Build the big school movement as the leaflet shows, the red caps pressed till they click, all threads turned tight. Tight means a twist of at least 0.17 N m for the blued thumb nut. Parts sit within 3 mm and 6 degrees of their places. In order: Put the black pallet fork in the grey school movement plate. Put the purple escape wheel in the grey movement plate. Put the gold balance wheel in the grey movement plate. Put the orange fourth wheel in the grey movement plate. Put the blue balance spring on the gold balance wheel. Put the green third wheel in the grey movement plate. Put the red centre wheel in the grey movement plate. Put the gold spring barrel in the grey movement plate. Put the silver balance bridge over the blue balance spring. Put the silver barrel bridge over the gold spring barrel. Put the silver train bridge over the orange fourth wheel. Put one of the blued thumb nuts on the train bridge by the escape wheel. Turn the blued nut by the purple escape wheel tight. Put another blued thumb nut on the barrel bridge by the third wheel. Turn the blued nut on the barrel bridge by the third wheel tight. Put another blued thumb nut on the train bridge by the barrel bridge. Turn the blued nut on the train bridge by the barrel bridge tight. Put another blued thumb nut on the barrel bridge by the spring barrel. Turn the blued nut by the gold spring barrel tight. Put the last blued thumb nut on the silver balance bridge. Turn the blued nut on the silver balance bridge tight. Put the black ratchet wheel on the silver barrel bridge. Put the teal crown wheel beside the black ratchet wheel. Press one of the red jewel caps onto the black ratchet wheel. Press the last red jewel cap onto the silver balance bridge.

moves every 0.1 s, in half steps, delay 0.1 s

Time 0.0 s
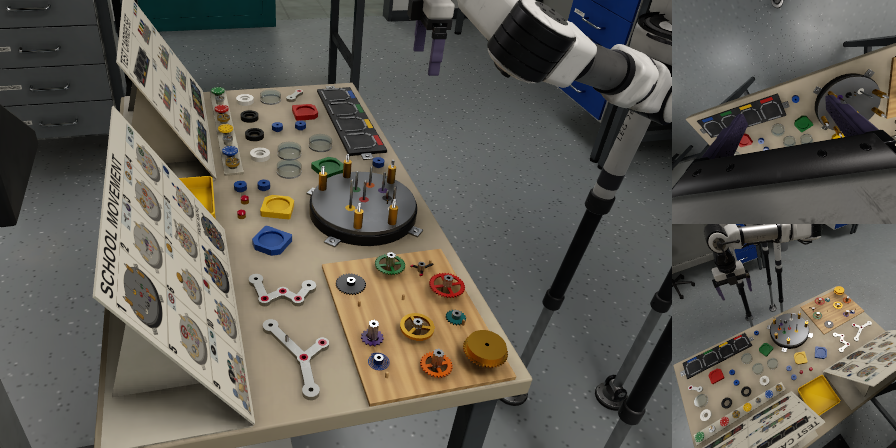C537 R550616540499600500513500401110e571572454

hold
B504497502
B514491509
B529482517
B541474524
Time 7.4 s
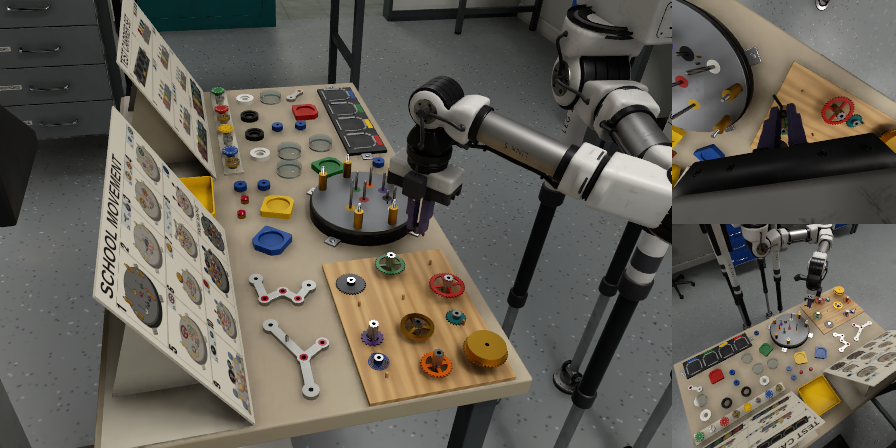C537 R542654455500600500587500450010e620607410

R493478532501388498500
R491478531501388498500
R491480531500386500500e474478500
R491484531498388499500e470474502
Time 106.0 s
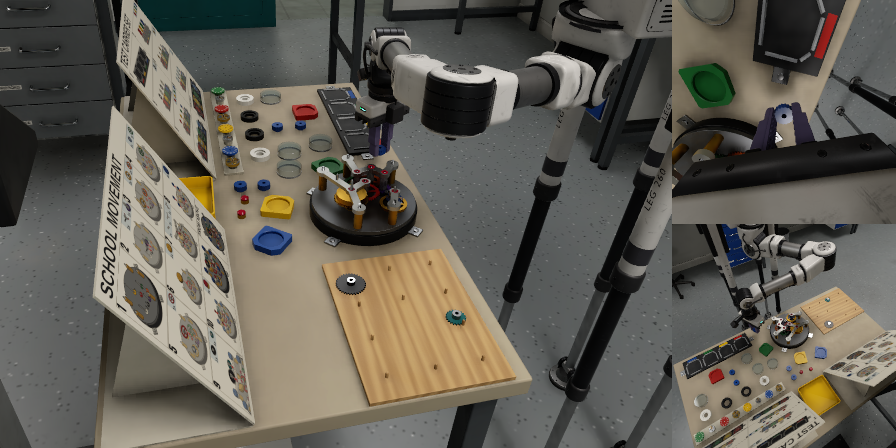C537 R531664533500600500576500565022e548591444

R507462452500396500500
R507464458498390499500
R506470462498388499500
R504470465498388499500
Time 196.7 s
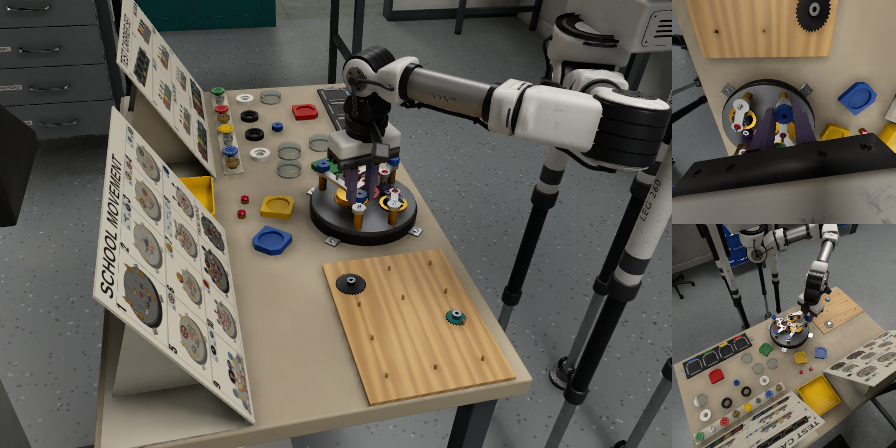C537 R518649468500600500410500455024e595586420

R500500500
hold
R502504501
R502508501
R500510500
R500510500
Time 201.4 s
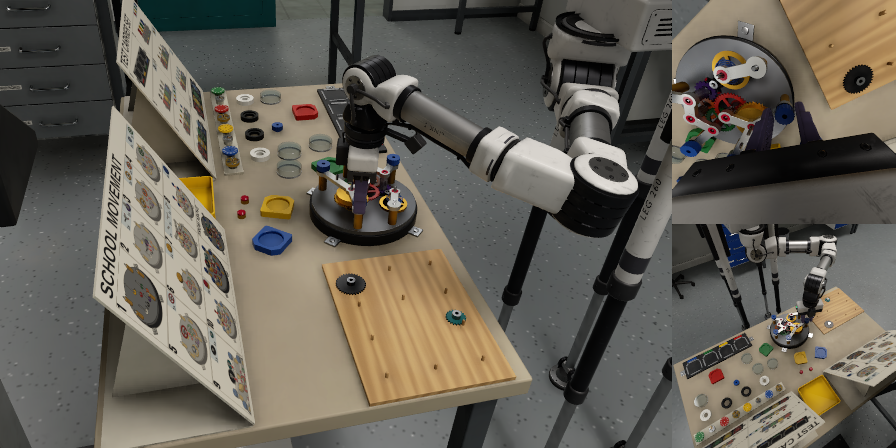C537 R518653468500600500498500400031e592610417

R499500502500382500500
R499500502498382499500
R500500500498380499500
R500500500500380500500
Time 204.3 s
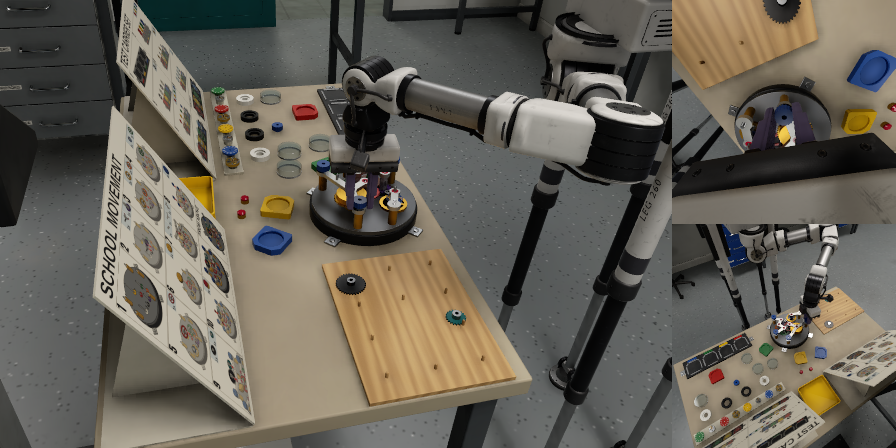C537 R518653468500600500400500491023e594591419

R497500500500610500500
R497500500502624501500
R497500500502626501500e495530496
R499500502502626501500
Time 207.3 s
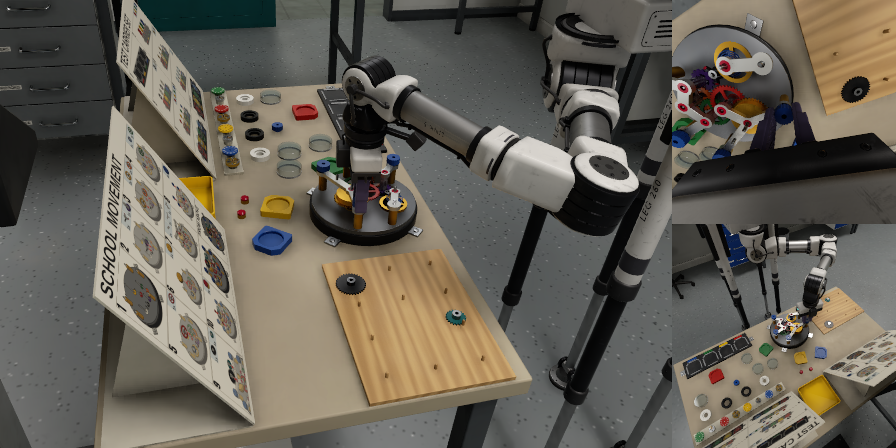C537 R518653468500600500506500400031e591609417

hold
R503500500500474500500
R502500501500428500500
R500500500500392500500
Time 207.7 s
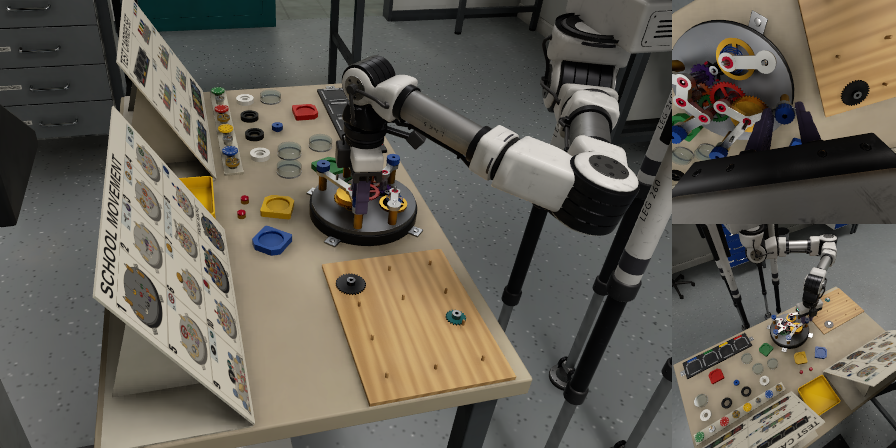C537 R518653468500600500526500404031e592609417

R499500502500378500500e500494500
R499500502500376500500
R499500502500374500500
R500500500501374498500
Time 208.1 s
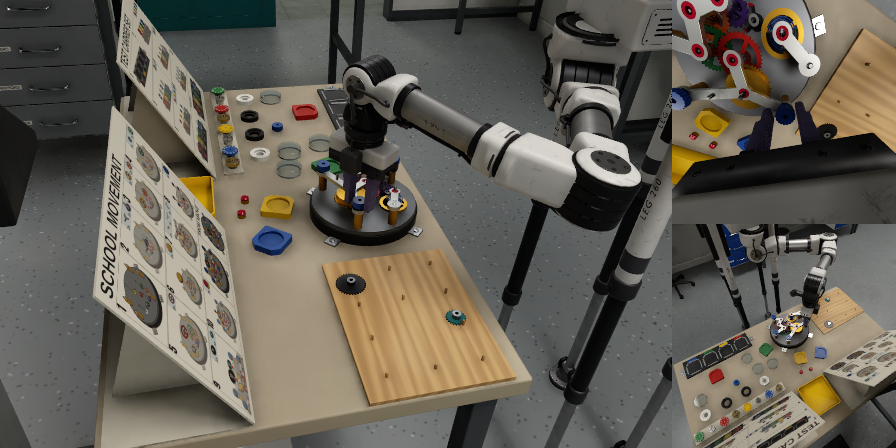C537 R518653468500600500590500456031e592607417

R498500499501376498500
R498500499500376500500
R498500499498376499500
R500500500498376499500e500492500
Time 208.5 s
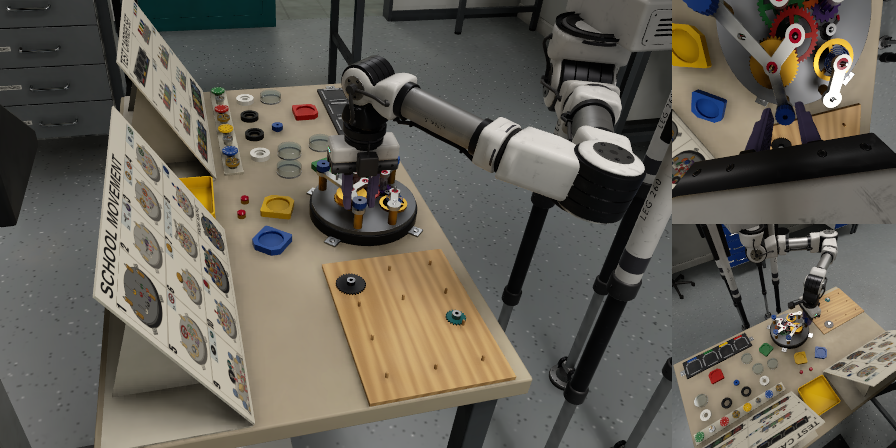C537 R518653468500600500592500539031e592603417

R498500499500376500500
R500500500500376500500
R498500499500374500500
R500500500500374500500
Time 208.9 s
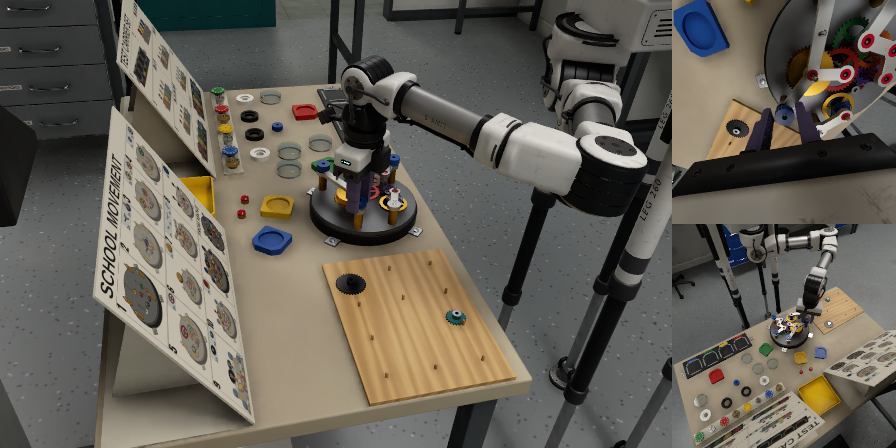C537 R518653468500600500531500595031e592601418

R500500497500376500500
R501500498501376498500
R501500498500376497500
R501500498498376499500e500484503
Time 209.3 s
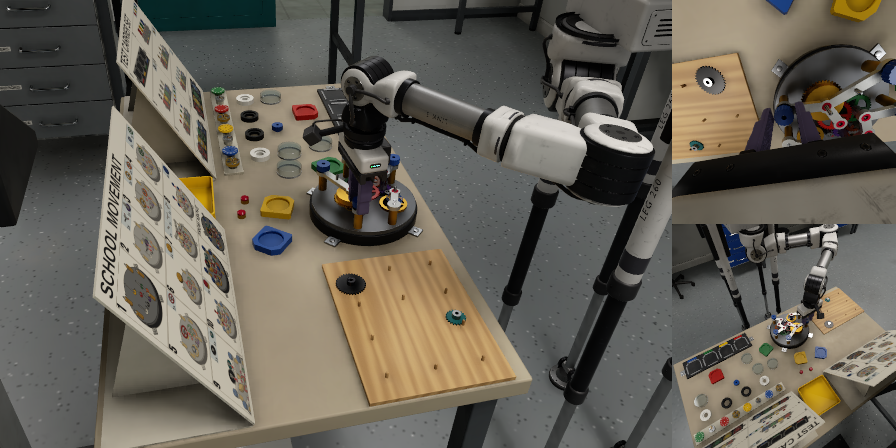C537 R518654468500600500448500586031e593597418

R501500498498376499500
R501500498500374500500
R501498498500374500500
R502500501500400500469
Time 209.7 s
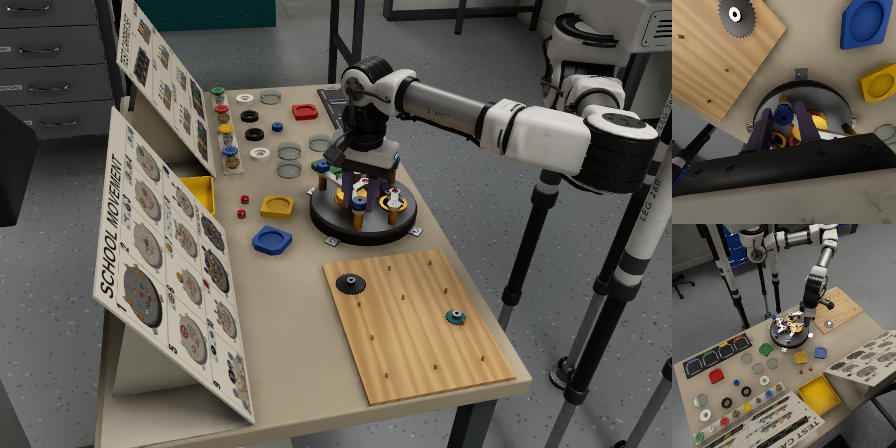C537 R518653468500600500401500516031e594593418

R500500500500448500500
R500500500500484500500
hold
hold
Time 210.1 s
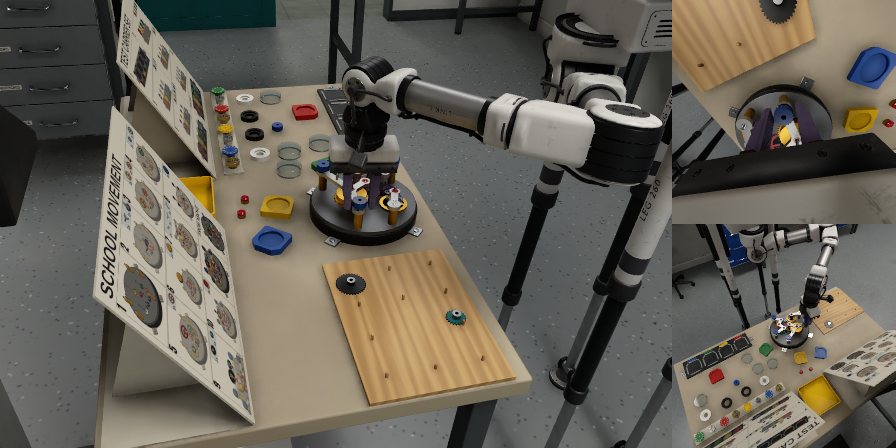C537 R518653468500600500400500493023e594591419

hold
hold
hold
R499500502500526500500
R497500500500572500500
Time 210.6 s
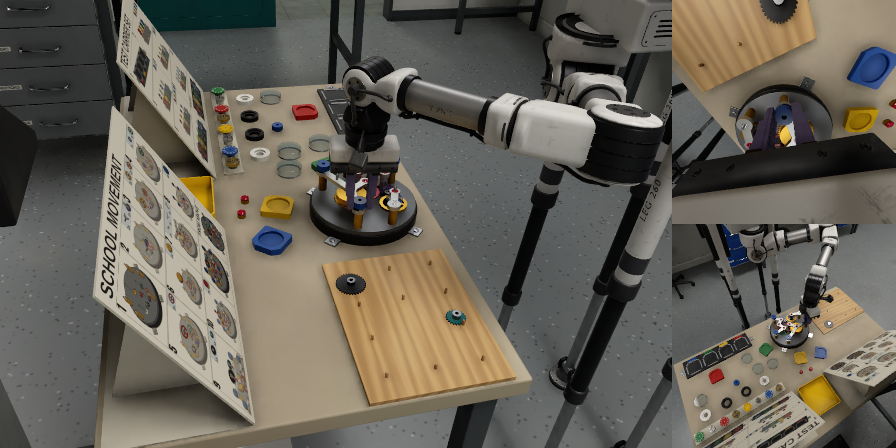C537 R518653468500600500400500494022e594591419

R497500500500610500500e495524496
R497500500500624500500
R499500502500626500500
R499500502502626501500
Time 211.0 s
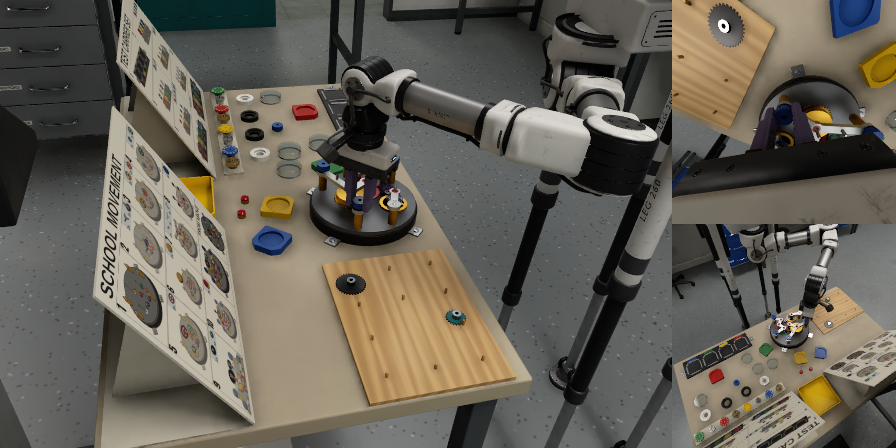C537 R518653468500600500428500569022e593596418

R499500502502626501500
R499500502502626501500e497526498
R499500502502626501500
R499500502502626501500
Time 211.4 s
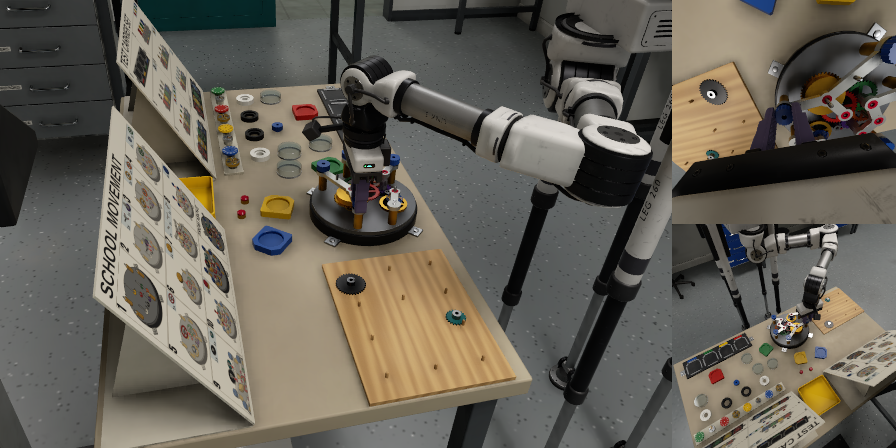C537 R518654468500600499496501600022e592599418

R499500502502626501500
R499500502502626501500
R499500502502626501500
R499500502503624500500e498520499
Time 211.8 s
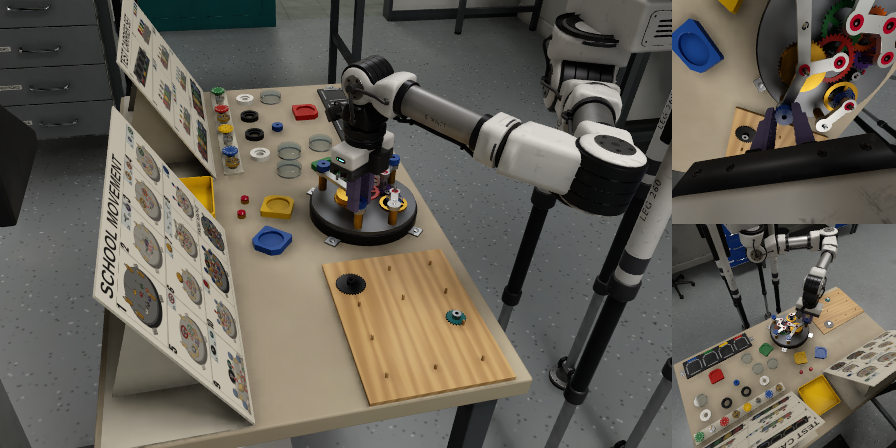C537 R518654468500600499573501568022e592602418

R499500502503624500500
R499500502503626500500
R500500500502626501500
R500500500502626501500
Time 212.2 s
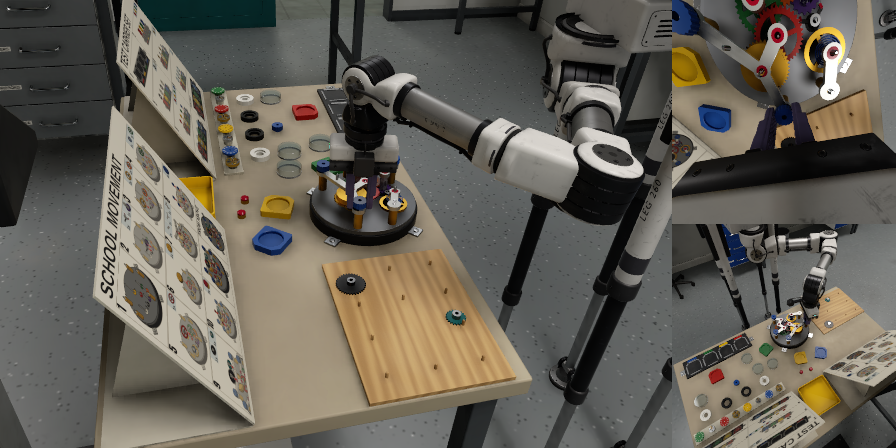C537 R518654468500600499599500489022e592605417

R500500500502626501500
R500500500502626501500e501522498
R498500499502626501500
R497500500502624501500
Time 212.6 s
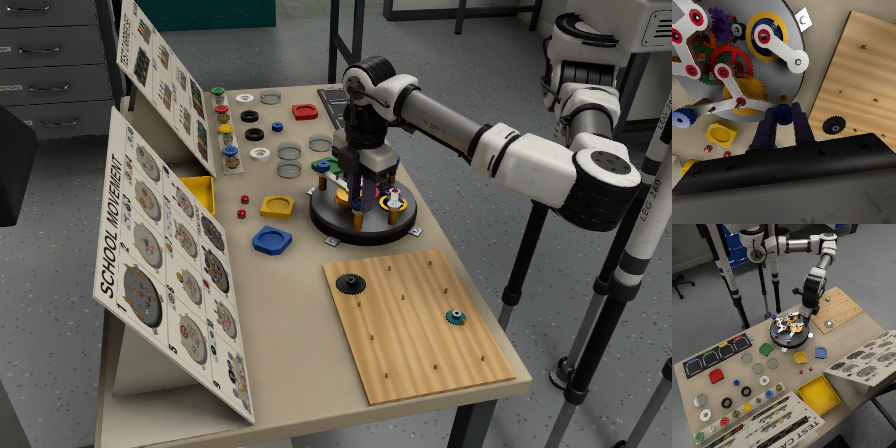C537 R518654468500600499556499417022e592608417

R497500500502600501500
R497500500502554501500
hold
hold
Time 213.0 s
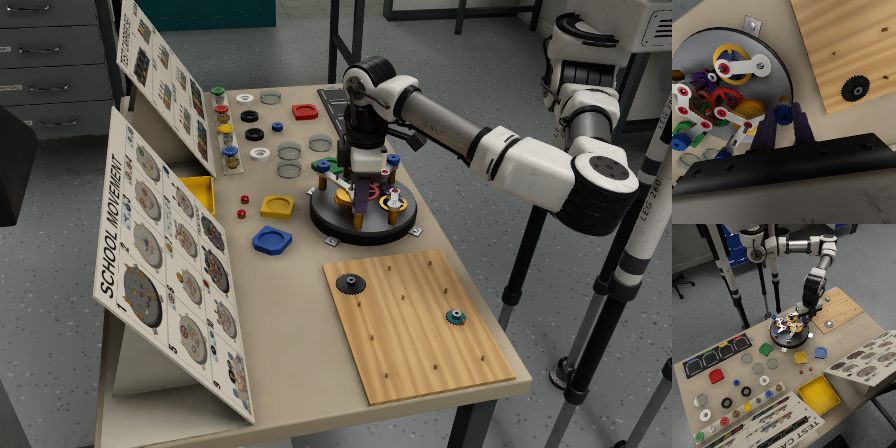C537 R519654468500600499503499400022e592610417

hold
R499500502503500500510
R499500502503500500509
hold
R499500502502498501500
hold
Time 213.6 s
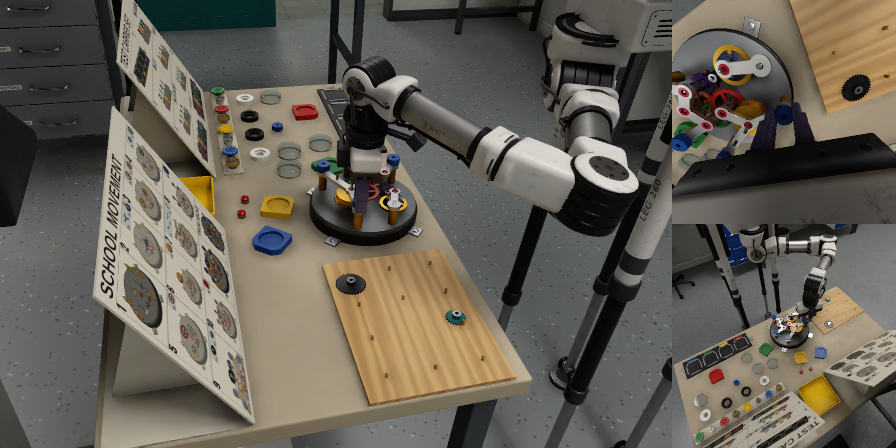C537 R518654468500600500503500400030e592610417

hold
R500500500500474500500
R499500502500428500500
R499500502500392500500
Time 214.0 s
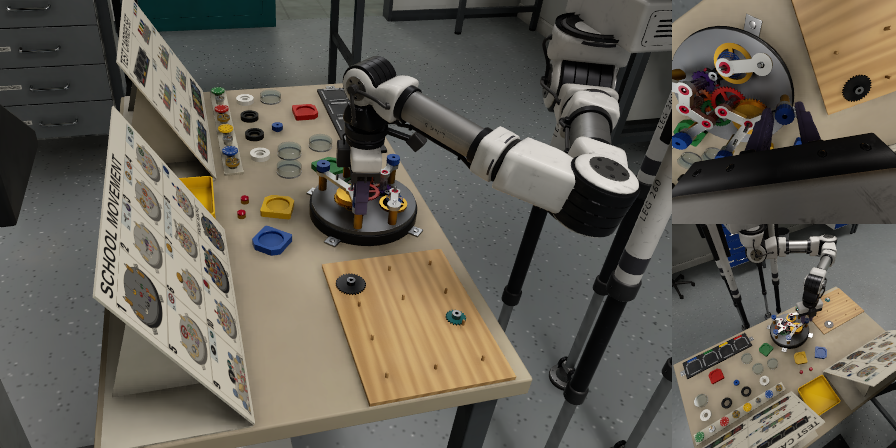C537 R518654468500600500509500400031e592610417

R499500502501378498500
R500500500501376498500e499490502
R500500500500374497500
R500500500498376499500e499492502
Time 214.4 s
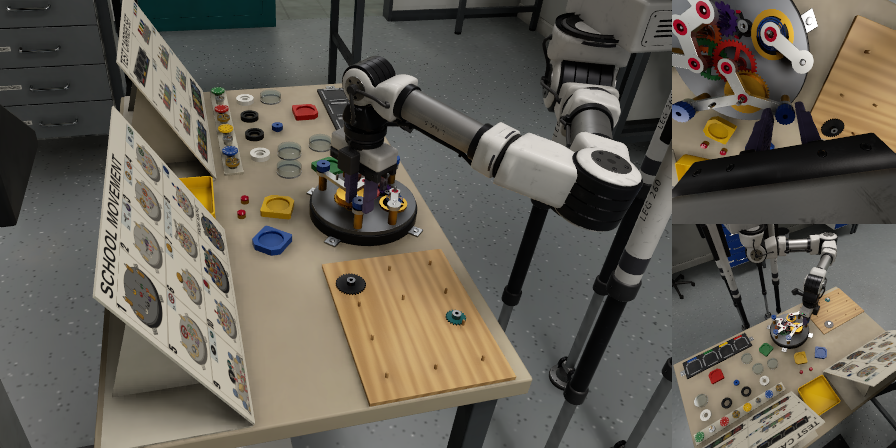C537 R518654468500600500576500436031e592607417

R497500500498376499500
R499500502500376500500
R498498499500374500500e501486498
R501500498500376500500
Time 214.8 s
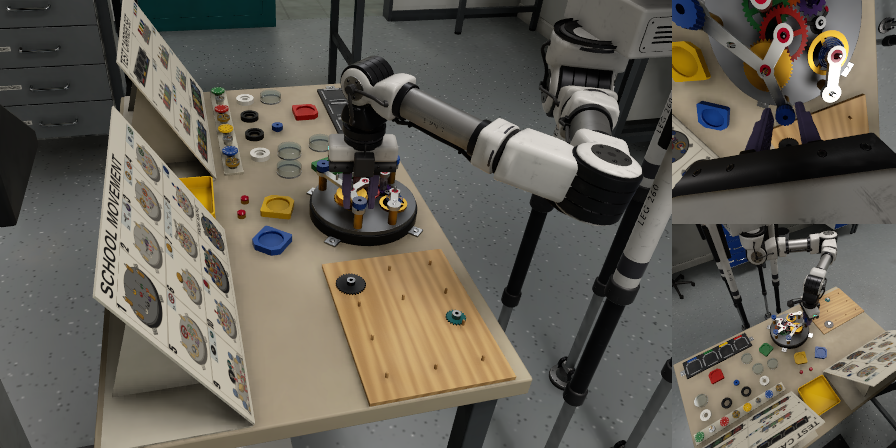C537 R518654468500600500599500516031e592605418

R498502499500376500500
R498504499498376499500
R498500499498374499500
R500498500500376500500e502488501
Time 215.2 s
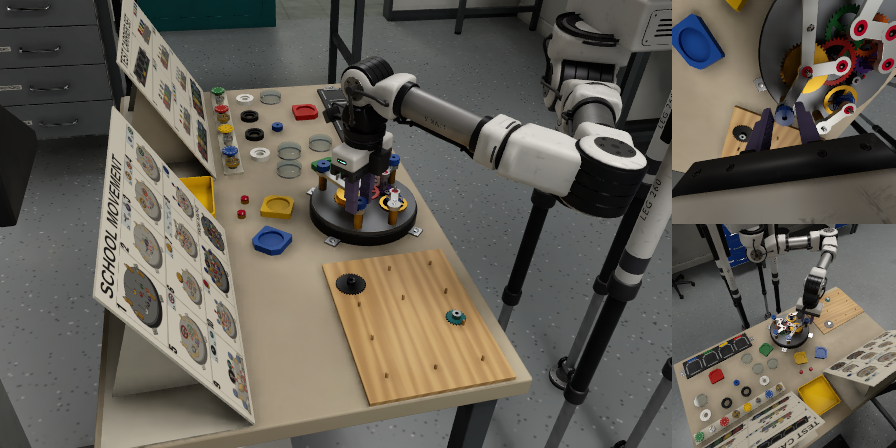C537 R518654468500600500553500585031e592602418

R501498498500376500500
R501500498500376500500
R500500497500374500500
R501500498500376500500
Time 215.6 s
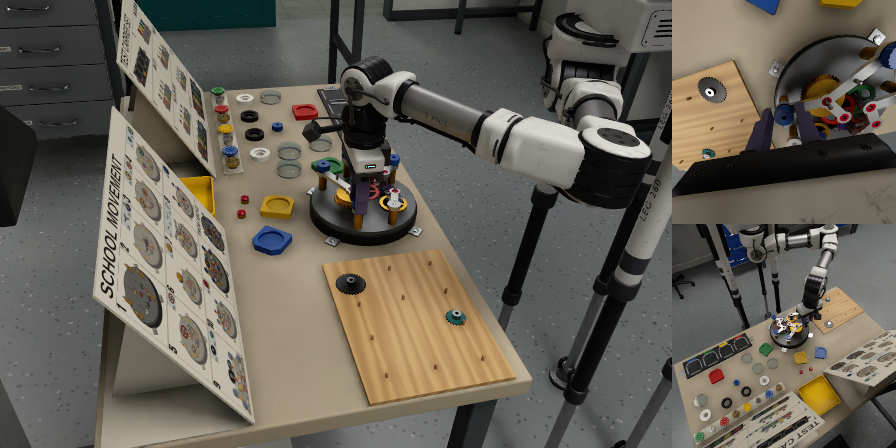C537 R518654468500600500471500596031e593599418

R501500498498376499500e504480501
R501500498498376499500
R500500500500374500500
R502500501500400500469
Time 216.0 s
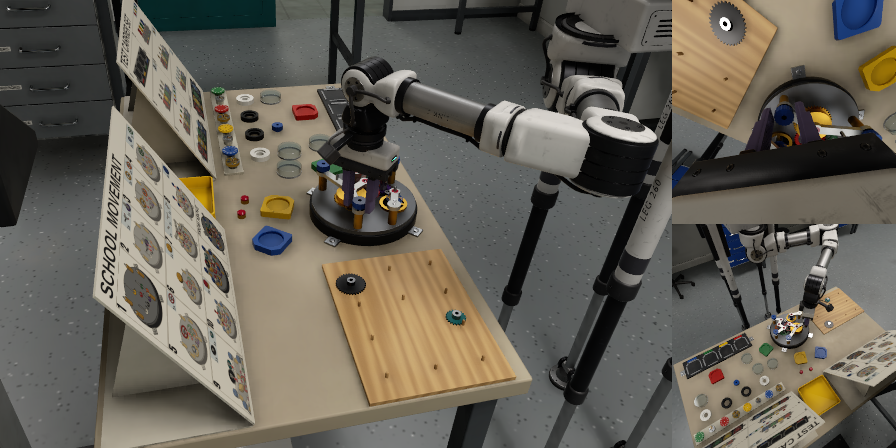C537 R518654468500600500409500540031e593595418

R503500500501446498500
R500500500
hold
hold
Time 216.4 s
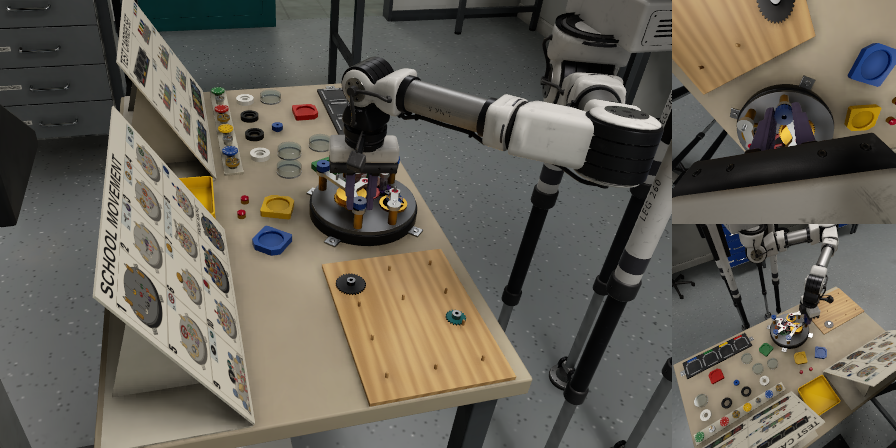C537 R518654468500600500400500496023e594592419

hold
R498500499500526500500
R497500500500572500500e498518496
R497500500499610502500
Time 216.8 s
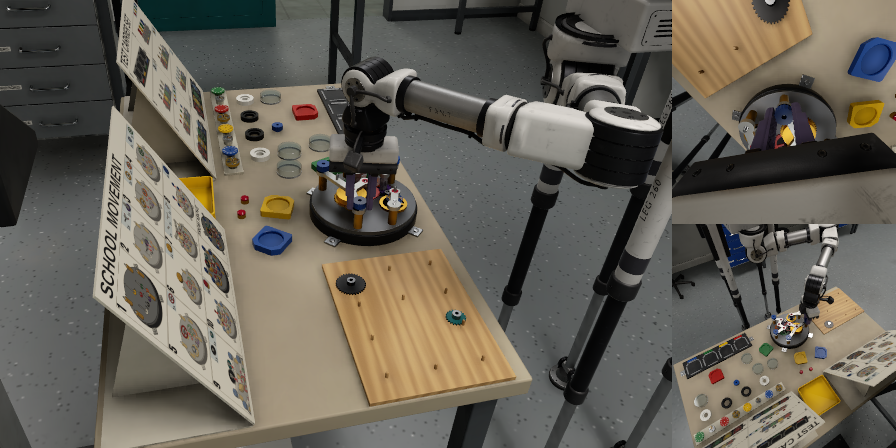C537 R518654468500600500400500507022e594592419

R497500500500624503500
R497500500502626501500
R497500500502626501500
R497500500502626501500e497526498
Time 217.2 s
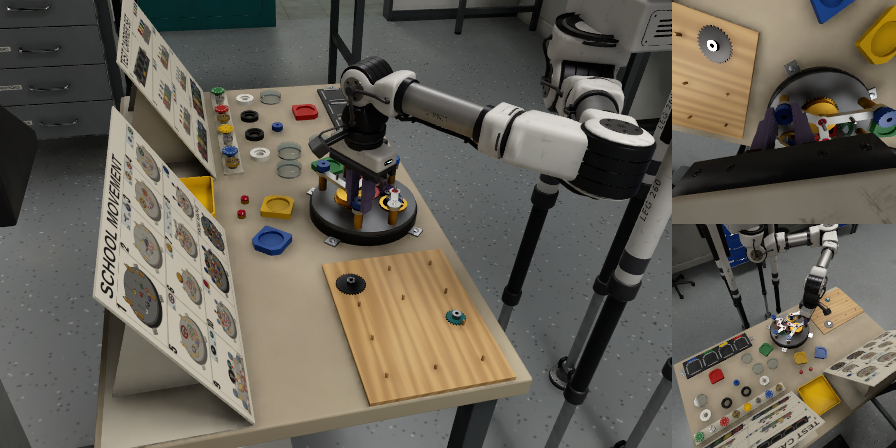C537 R518654468501600500447501585022e593597418

R498500503502626501500
R498500503502626501500
R498500503503626502500
R499500502503626502500
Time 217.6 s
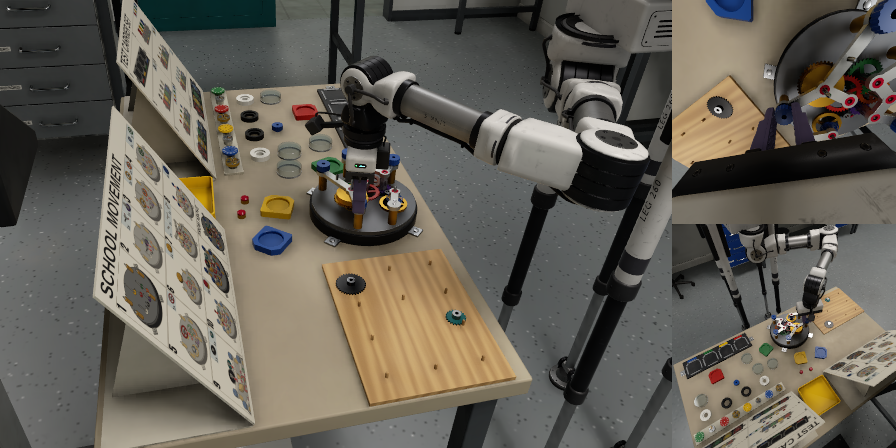C537 R518654468500600499531501595022e592601418

R499500502502626501500
R499500502502624501500
R499500502503624500500e498520499
R499500502503626500500
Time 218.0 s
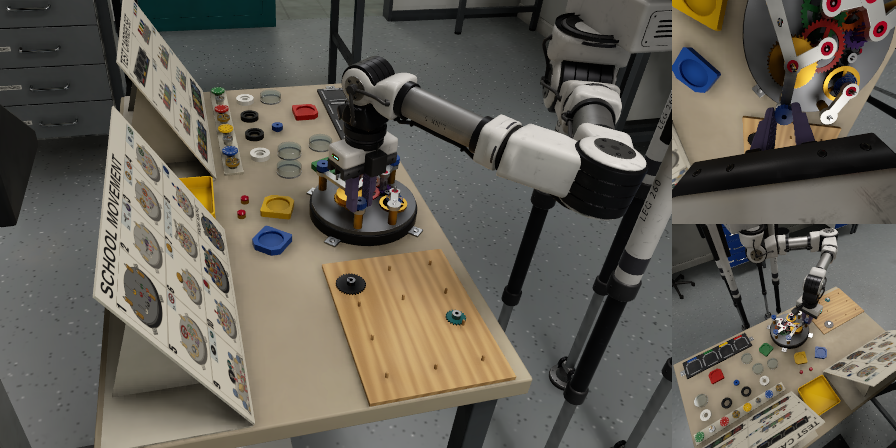C537 R518654468500600499587501549022e592603417

R499500502502626501500
R499500502502626501500
R499500502502626501500
R499500502502626501500e501518498
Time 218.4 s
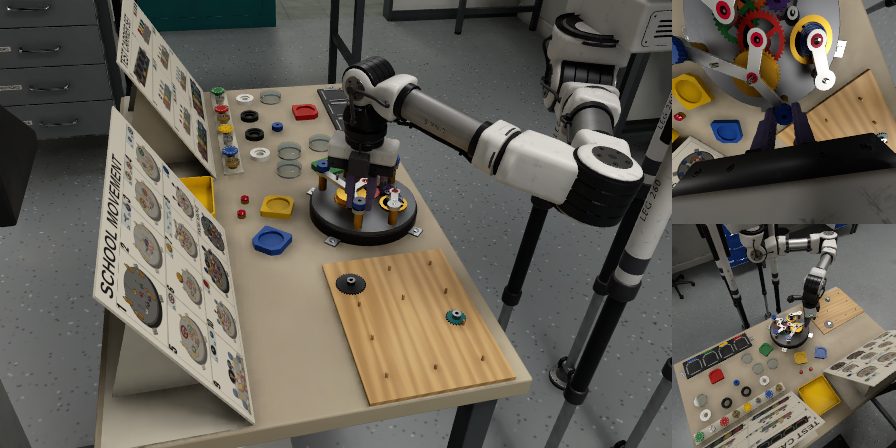C537 R518654468500600499594500465022e592606417

R499500502502626501500
R499500502502626501500
R499500502502626501500
R499500502502602501500
